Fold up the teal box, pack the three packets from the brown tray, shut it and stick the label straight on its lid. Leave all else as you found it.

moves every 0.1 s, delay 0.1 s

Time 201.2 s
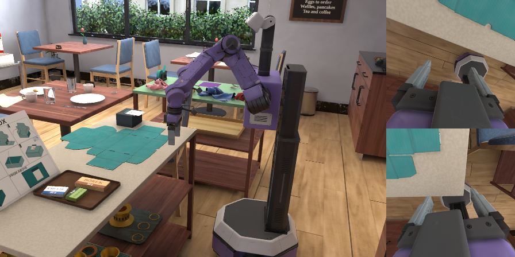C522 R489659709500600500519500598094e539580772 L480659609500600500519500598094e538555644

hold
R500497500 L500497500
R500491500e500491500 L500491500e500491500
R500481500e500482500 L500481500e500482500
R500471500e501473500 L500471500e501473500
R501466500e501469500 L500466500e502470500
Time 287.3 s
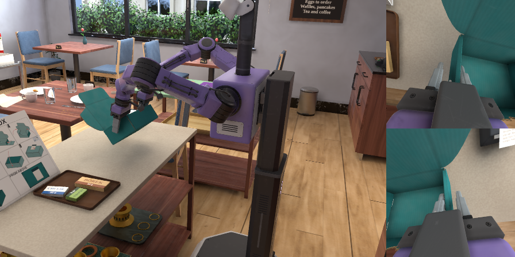C522 R433651670477597502536506593027e516566700 L414650612479598506532501595036e459566536

hold
hold
hold
hold
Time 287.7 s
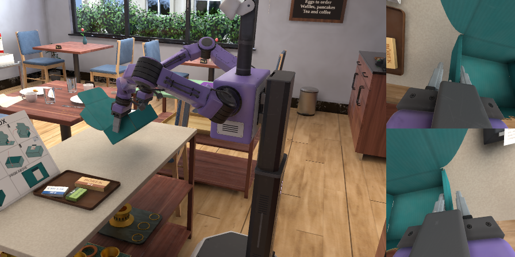C522 R433651668477597502536507593027e516566700 L415649609479598506531501595036e459565535

hold
R501502504501500502500 L498501498501501501490
R500504506502500503500 L497503499502501503500
R499507508504500506500 L496507501504501506500
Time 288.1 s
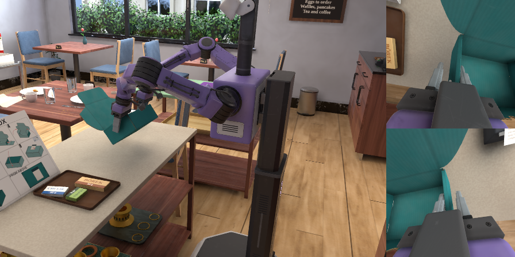C522 R433650667477597502536507593029e516566700 L415649609479598506531501595032e459565535

R497509510505500509500 L494511501505501509500
R496512511507501512500 L492515502507501512500
R495515513509501515500 L491519503509501515500
R495519514510501518500e500488489 L490524505510501518500
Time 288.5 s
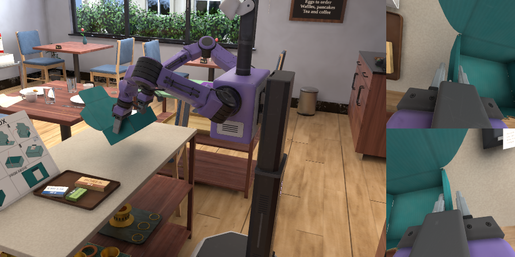C522 R432653668469595505536506593028e516564699 L414652611471595509532500595028e459566535

R495521515511501520500e497488484 L490527506511501519500e496510498
R496523515512501521500e494492482 L490529506512502520500e493516499
R496524514512500521500e490498483 L490530506512502520500e490524498
R497524513511500520500 L490530506512502520500
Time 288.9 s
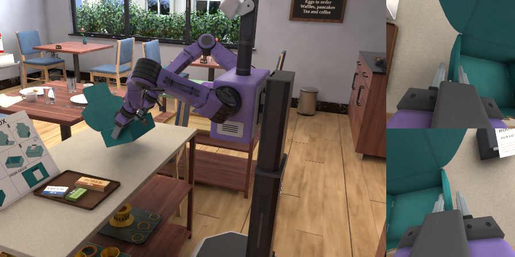C522 R429658671451586515536504593028e516561694 L411659613453586518532498595029e458568535

R497524513510500519500 L491529505511502519500
R497522512509500517500 L492526505510502516500
R498519511508500515500 L493522504509501514500
R499514509506500512500 L494517502507501511500
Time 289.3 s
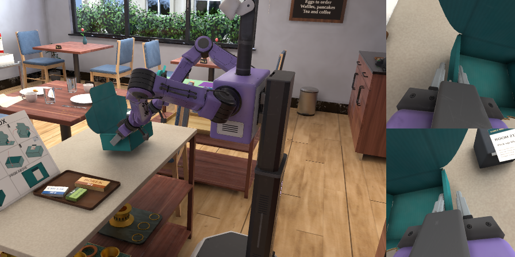C522 R428665674435572524536502593028e512564692 L408668616436572527535495594029e455577536

R500510507504500508500 L496512499505501508500
R500507505 L497509497
R501506505 L497507496
R501506505501500501500 L497506496
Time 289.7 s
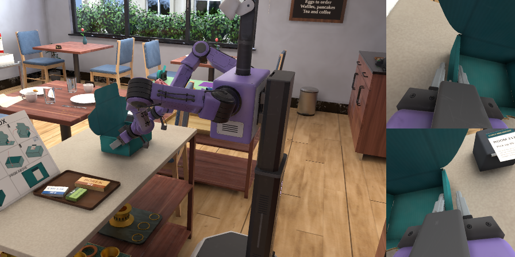C522 R427669675428564527536502593028e510570694 L407673618430564531536494593028e453584536

R501506505 L498505496
L498504496
R501502505501500500520 L498502496500500500520
hold
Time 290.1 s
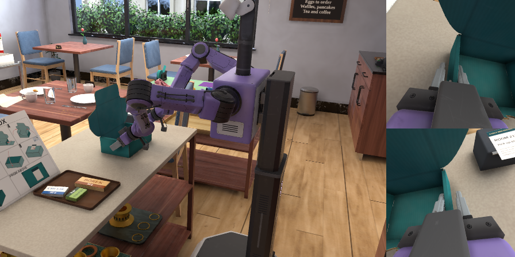C522 R427671675427563527536502593028e509572694 L407674618429563532536494593028e452586537

R501501503500500500500
hold
hold
hold
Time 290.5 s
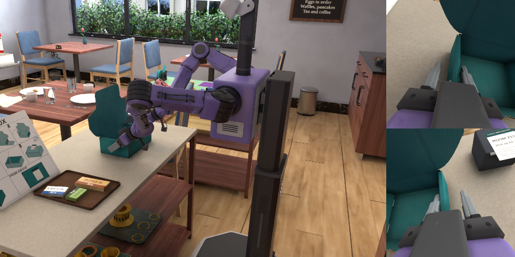C522 R427671676427563527536501593048e509572694 L407675617429563532536494593048e453586536

hold
hold
hold
hold
R501500499
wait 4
R498497493 L500498500
R496494487500500499500 L500494500
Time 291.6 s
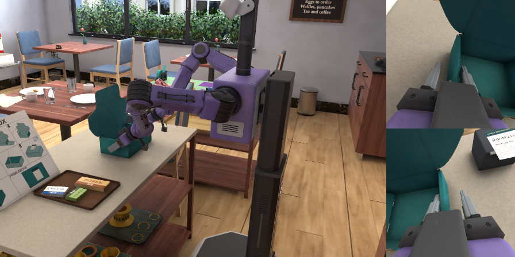C522 R427671676427563527536501593048e509572694 L407675617429563532536493593048e453586536

R497485485497500492500 L502487500497500497500
R501476489495499483500 L503479499493501493500
R507463493491499476500e518456487 L505470499490501487500
R513454496489499472500e525461499 L507462498487501483500
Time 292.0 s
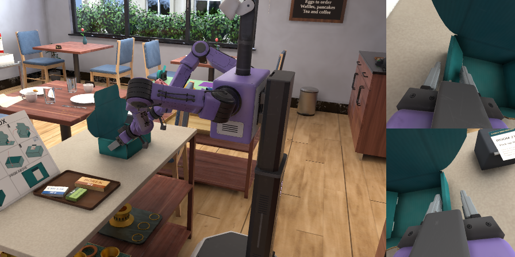C522 R427668672432568527536500593048e510568691 L407672617431566530536495593048e453582536

R523450501486499471500e533472520 L510455494486500479500
R538451513484499472500e544483541 L512448485486500474500e521453492
R552457526484498475500e553491554 L513447472488500471500e520467473
R560464535485498479500e559497556 L514454455492501472500e518484453
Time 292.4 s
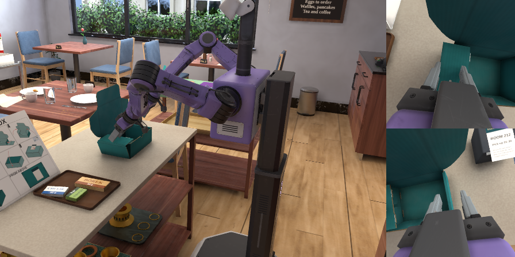C522 R432654673455587518536499593048e518557694 L409660615446582521536500593048e458567537

R559472535487498483500e556502549 L513463443495502476500e517497442
R550479530490499487500e548504537 L511472438497502480500e517505440
R536486522493499490500 L508479442497501483500e516509449
R521492514 L506485452498501486500
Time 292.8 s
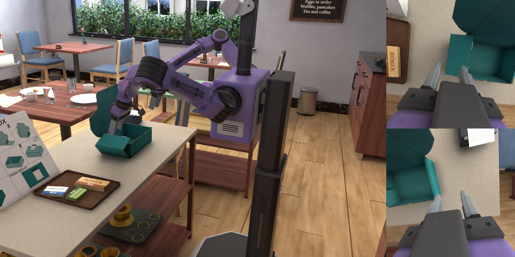C522 R449643684472596504535506594048e535556711 L414646600470594516536496593048e464563521

L504489466498500490500
L502494480
L501497490
hold
